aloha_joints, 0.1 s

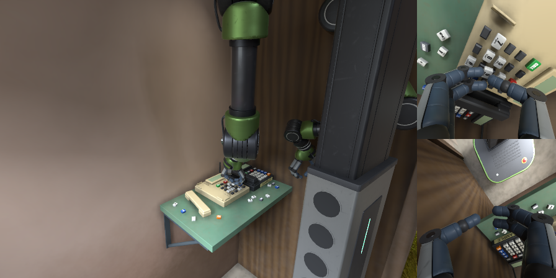R joints -18 -42 119 -31 -103 -51, 153 -255 928, 0 0 -100, 36 93 0, 18, tips 0 -18 130, 12 17 131, -12 17 130. L joints -49 2 75 -38 -68 -83, 393 -61 856, 3 -16 -99, 84 54 -6, 2, tips 0 10 129, 12 -13 131, -12 -5 129. Torso joints 826. Base. Camera -318 615 1392, 77 -56 -30, -59 -81 0
[-0.855, 0.032, 1.311, -0.664, -1.185, -1.448, 0.02, 0.000, 0.010, 0.129, 0.012, -0.013, 0.131, -0.012, -0.005, 0.129, -0.316, -0.729, 2.080, -0.537, -1.805, -0.892, 0.15, 0.000, -0.018, 0.130, 0.012, 0.017, 0.131, -0.012, 0.017, 0.130, 0.826, 0.000, 0.000, 0.000]

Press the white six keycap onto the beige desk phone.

[-0.832, 0.045, 1.281, -0.663, -1.069, -1.560, 0.00, 0.000, 0.007, 0.127, 0.012, -0.007, 0.128, -0.012, -0.005, 0.129, -0.317, -0.729, 2.080, -0.536, -1.805, -0.891, 0.14, 0.000, -0.019, 0.130, 0.012, 0.017, 0.131, -0.012, 0.017, 0.131, 0.826, 0.000, 0.000, 0.000]
